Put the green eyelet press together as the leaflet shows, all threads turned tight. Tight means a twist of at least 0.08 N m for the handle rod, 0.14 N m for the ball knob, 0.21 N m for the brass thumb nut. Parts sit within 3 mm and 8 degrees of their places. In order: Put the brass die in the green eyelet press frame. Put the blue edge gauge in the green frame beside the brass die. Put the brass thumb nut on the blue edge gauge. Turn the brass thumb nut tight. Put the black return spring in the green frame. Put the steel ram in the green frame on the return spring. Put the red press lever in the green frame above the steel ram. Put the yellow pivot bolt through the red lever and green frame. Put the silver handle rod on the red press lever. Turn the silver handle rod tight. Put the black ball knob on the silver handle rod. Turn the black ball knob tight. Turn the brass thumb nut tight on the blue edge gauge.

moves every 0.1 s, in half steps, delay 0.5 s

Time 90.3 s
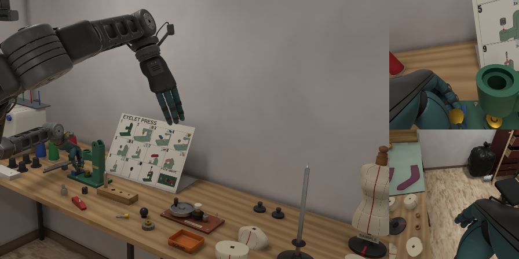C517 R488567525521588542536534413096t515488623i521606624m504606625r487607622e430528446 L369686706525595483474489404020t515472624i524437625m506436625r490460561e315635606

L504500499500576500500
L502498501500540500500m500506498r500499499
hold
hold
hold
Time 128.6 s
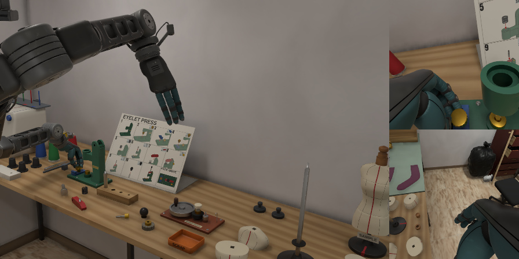C517 R487567526521588542536534413096t515488623i521606624m504606625r487607622e430527446 L368687707526595485483490402000t503449615i524438625m506441623r490457556e314634607

L504480495t508508505i500501501m500502500
L498492499500500500500t502513505i501493502m500497502r500502508
L497498501t501511503
hold
Lr500501505
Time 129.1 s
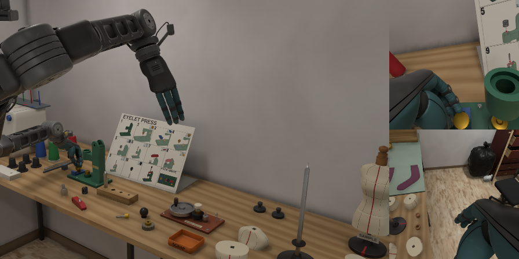C517 R488567525521588542536534413096t515488623i521606624m504606625r487607622e430527446 L368684707526595485482490402000t507451618i523444624m506441624r490457556e314633608

hold
hold
L498500499
hold
hold
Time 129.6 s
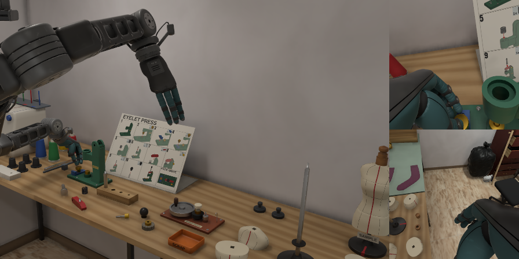C517 R488567525521588542536533413096t515488623i521606624m504606625r487607622e430527446 L368681707526595485482490402010t515466624i524440626m506440626r490459563e313632608

hold
L497490501
L495482503
L495478503
L497482503
L499488502
hold
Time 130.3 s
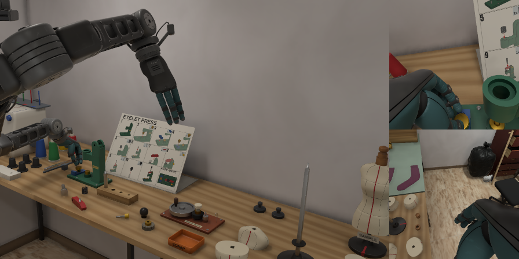C517 R488567525521588542536533413096t515488623i521606624m504606625r487607622e430527446 L368681707526595485482489402012t515467624i524440626m506440626r490460566e313632607

hold
hold
R500496500 L500498500
R500490500e500490500 L500490500e500490500
R500478500e500478500 L500478500e500478500
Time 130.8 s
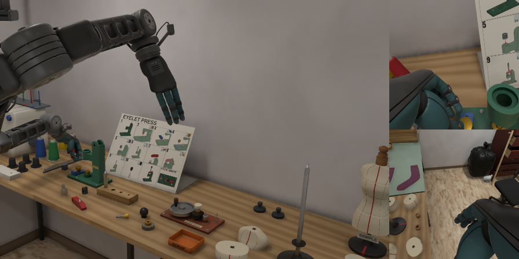C517 R488567525521588542536533413096t515488623i521606624m504606625r487607622e430527446 L367677707526595485482490402012t515467624i524440626m506440626r490460566e312631608

R500468500e500466500 L500468500e500466500
R500458500e500460500 L500460500e499460502
R500450500e499456502 L500450500e499456502
R500446500e499454502 L500446500e499454502
R500450500e499452502 L500448500e499454502
R500454500e499454502 L500454500e499454502
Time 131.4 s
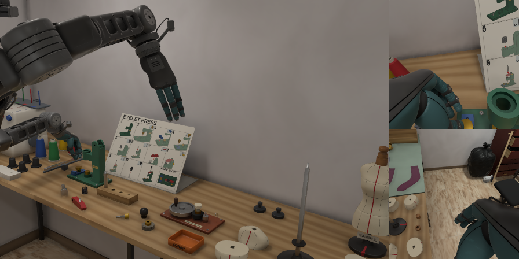C517 R488563525521588542536533413096t515488623i521606624m504606625r487607622e430523446 L367673707526595485482490402012t515467624i524440626m506440626r490460566e312627608

R500458500e500456500 L500458500e499456502
R499456502e500458500 L500458500e500458500
R500460500e500458500 L500460500e502458501
R500458500e500458500 L500458500e502458501
R500460500e500458500 L500460500e502458501
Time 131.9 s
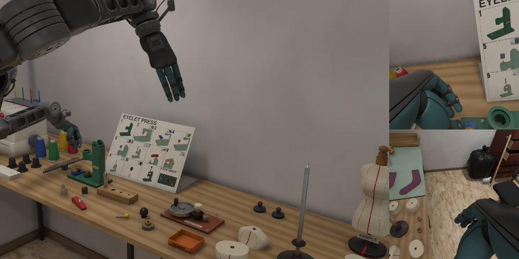C517 R488551525521588542536533413096t515488623i521606624m504606625r487607622e430514446 L367661707526595485482490402012t515467624i524440626m506440626r490460566e311618608

R500458500e500458500 L500458500e500458500
R500460500e500458500 L500458500e500458500
R500458500e500458500 L500458500e500458500
R500458500e500458500 L500460500e500458500
R500458500e500458500 L500460500e500458500
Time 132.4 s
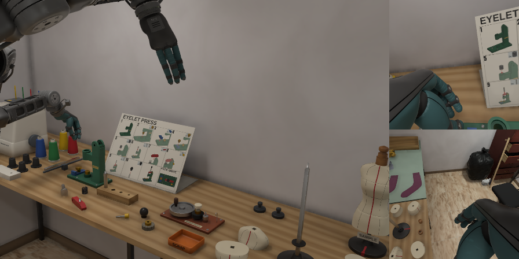C517 R488540525521588542536533413096t515488623i521606624m504606625r487607622e430502446 L367650707526595485482489402012t515467624i524440626m506440626r490460566e311607608

R500460500e500458500 L500460500e500458500
R500458500e500458500 L500456500e500458500
R500458500e500458500 L500456500e500458500
R500462500e503460499 L500462500e502458501
R500474500e503464499 L500474500e503462499
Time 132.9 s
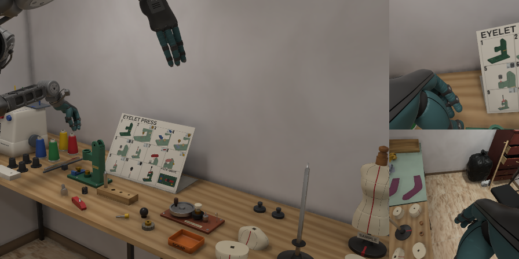C517 R488529525521588542536533413096t515488623i521606624m504606625r487607622e430491446 L367639707526595485482490402012t515467624i524440626m506440626r490460566e311596608

R500486500e503478499 L500486500e503476499
hold
hold
hold
hold
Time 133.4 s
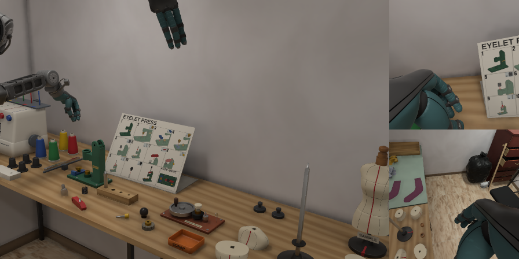C517 R488518525521588542536533413096t515488623i521606624m504606625r487607622e430480446 L367628707526595485482489402012t515467624i524440626m506440626r490460566e311585608

R500498500
Lt500501500i500498500m500500499
Lt499509502i499488502m500506495
Lt499525503i497473503m499517477
Lt500534501i495463500m500518460
Lt501534498i496467496m500509461
Lt501525496i494481495m501500472
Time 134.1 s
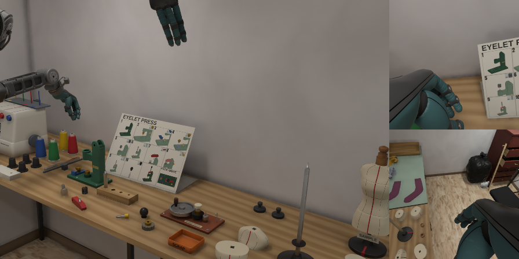C517 R488517525521588542536533413096t515488623i521606624m504606625r487607622e430478446 L367627707526595485482489402012t515467624i524440626m506440626r490460566e312582608

Lm501498487
hold
Lm500500498
L501500498t500497501i499505501
L505504485499496502500t500489501i499517501
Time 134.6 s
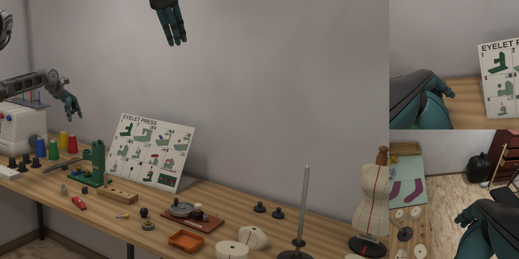C517 R488517525521588542536533413096t515488623i521606624m504606625r487607622e430478446 L367627707526595485482490402064t515506625i519397625m506457580r490460566e312582608

L509512465499490502500t500489501
L518528438501480504500t500487500i500513500
L525540416500470506500t500489500i500511500
L529554402501462509500t500487500i500506500
L530564400503456509500t500493500i500506500e535542404
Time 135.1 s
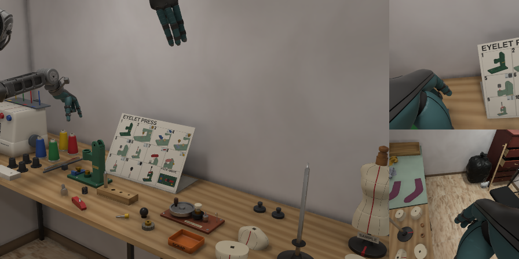C517 R488517525521588542536533413096t515488623i521606624m504606625r487607622e430478446 L367627707526595485482490402068t515511623i515398625m506457574r490460566e312582608

L530576405508452507500t500495500i500502500e517526415
L526586412516450501500t500496500e498510428
L517596421526458491500i500504500m500500499r500500499e484498438
L517602428530468478500t500499500i500501500m501500500r500499500e484494445
L516606431525482468500t500499500m501500500r500499500e477490465
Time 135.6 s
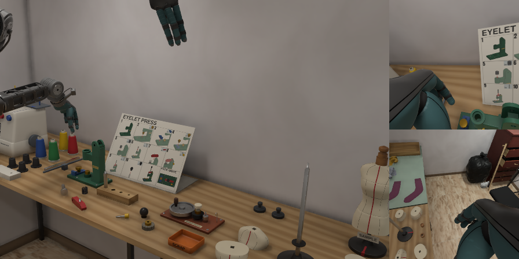C517 R488517525521588542536533413096t515488623i521606624m504606625r487607622e430478446 L372637688524597492507490401038t515491624i515418625m506457574r490460566e314590592

L514606435517494461500i500498500m500500501r500500501e475488488
L510598449510502463500e486492504
L512586462503504470500e506502508
L515568480502502482500e517508518
L516548495501500492500e523512520
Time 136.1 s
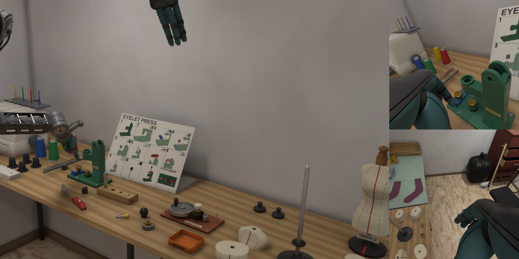C517 R488517525521588542536533413096t515488623i521606624m504606625r487607622e430478446 L378661667530593520542505410032t515487624i515422625m506457574r490460566e314592573

L510526503e517510512
Le508504502
L499500502
hold
hold
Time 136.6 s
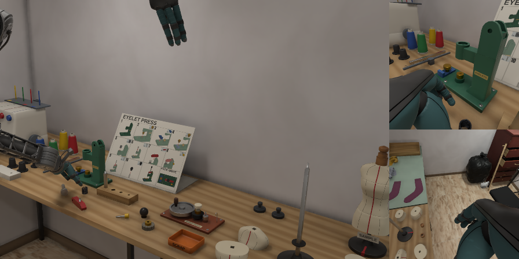C517 R488517525521588542536533413096t515488623i521606624m504606625r487607622e430478446 L383684657552582525542501409032t515486624i515420625m506457575r490460567e314593574

hold
L503510503t500495500i500505500
L506520506
L511524506t500495500i500505500
L511524506t500496500i500505500
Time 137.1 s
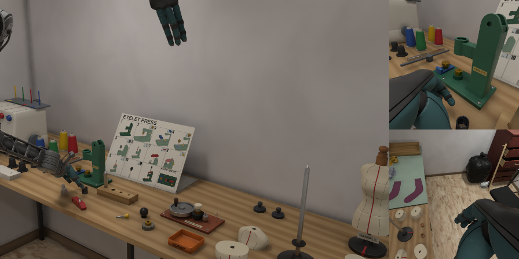C517 R488517525521588542536533413096t515488623i521606624m504606625r487607622e430478446 L384686658552581525542501409032t515486624i515420625m506457575r490460567e316593574

L509524505t500496500i500505500
L509520505t500496500i500505500
L504512501t500496500i500505500
L502504501t500496500i500505500
Lt500496500i500505500
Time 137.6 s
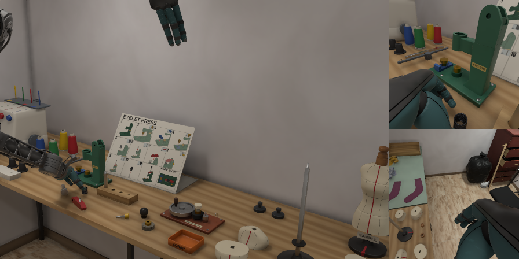C517 R488517525521588542536533413096t515488623i521606624m504606625r487607622e430478446 L385690659552581525542501409025t515481624i515425625m506457575r490460567e319595575

L500500500t500495500i500505500
Lt500495500i500505500
Lt499495500i500505500
Lt500498499i500502499r500500499
L500498500t500494498i501506498m500500498r500500498
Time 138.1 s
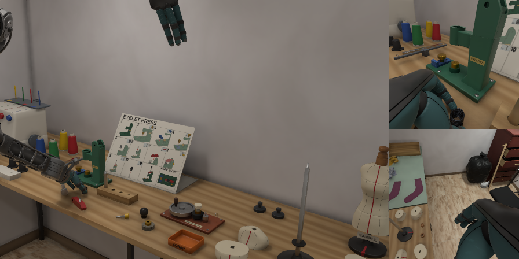C517 R488517525521588542536533413096t515488623i521606624m504606625r487607622e430478446 L386693659552582525542501409015t515475625i515433625m506457575r490460567e323596576

L500488500t501490497i502510497m500500497r500500497
L500476500t501488497i502511497r500500497
L498470499i501511497m500500497r500500497
L500470500m500500497r500500497
L500482500m500500497r500500497
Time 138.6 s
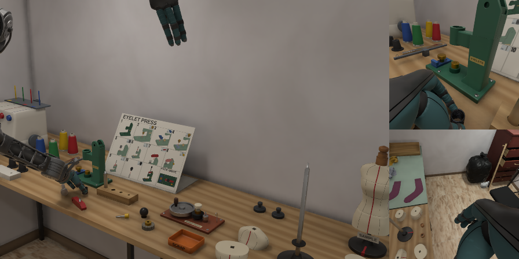C517 R488517525521588542536533413096t515488623i521606624m504606625r487607622e430478446 L387693659552582525542501409011t515472625i515436626m506457575r490460566e323596576

Lm500500497r500500497
hold
Lm500500497r500499497
L499496502
L498478506m500500497r500499498e478490516
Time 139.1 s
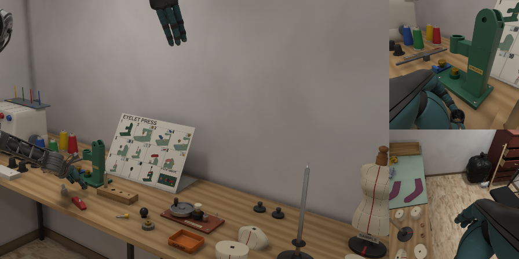C517 R488517525521588542536533413096t515488623i521606624m504606625r487607622e430478446 L387687659552582525542501409010t515472624i515437625m506456570r490460562e319595575

L496456513499496497500e460480533
L491428527497488497500m500500497r500499499e442466555
L488406536495484496500e436454570
L489394543493480496500e445456560
L488390544492476493500m500499499r500499499
L489388547490474493500
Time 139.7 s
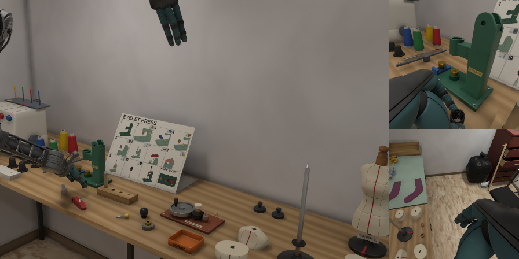C517 R488517525521588542536533413096t515488623i521606624m504606625r487607622e430478446 L387685660552582525542501409010t515472624i515437625m506456566r490459557e317594576

L485388554490472493500
L483396566492472493500
L486412575492474493500
L490460585492474493500e532504546
L492512585492476493500e546512546
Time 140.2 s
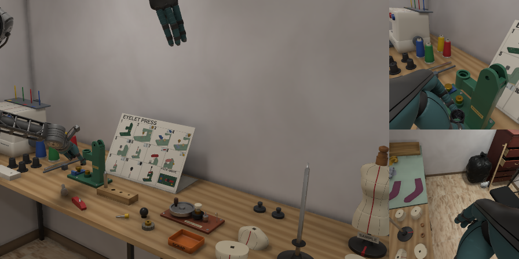C517 R488517525521588542536533413096t515488623i521606624m504606625r487607622e430478446 L384661669551581530556495417010t515471624i515437625m506456563r490458556e304584589

L496560564494478494500e555522532
L500582538495482496500e553524517
L503576518e542520507
L502554507500496500500e527512502
L499528502
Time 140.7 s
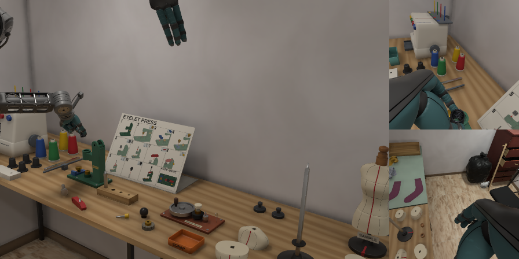C517 R488517525521588542536533413096t515488623i521606624m504606625r487607622e430478446 L380638687549580535573484434010t515471624i515437625m507455562r490457556e305583597

hold
hold
hold
L500506500502500501500
L500512500
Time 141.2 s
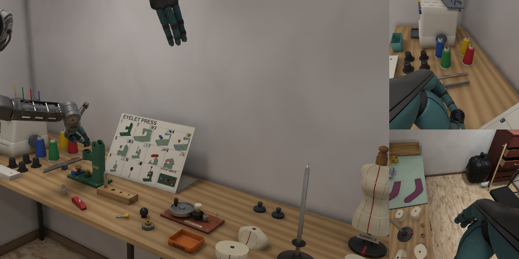C517 R488517525521588542536533413096t515488623i521606624m504606625r487607622e430478446 L380655697547580538581479445010t515471624i515437625m507455562r490457556e317588602

L501514498503500499500
L500510500
L495506503501500503500
L494504504503500505500
L497502501510500516500
L506504496517498524500
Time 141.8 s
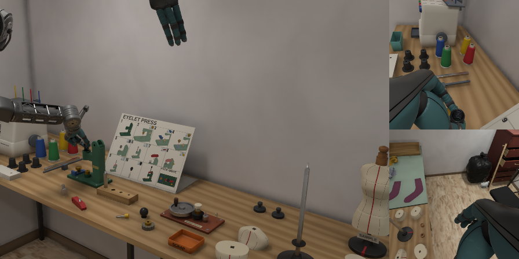C517 R488517525521588542536533413096t515488623i521606624m504606625r487607622e430478446 L380657697546580539581480445010t515471624i515437625m507455562r490457556e318588602

L508506494515498524500
L508506496512500516500
hold
L501502498
hold
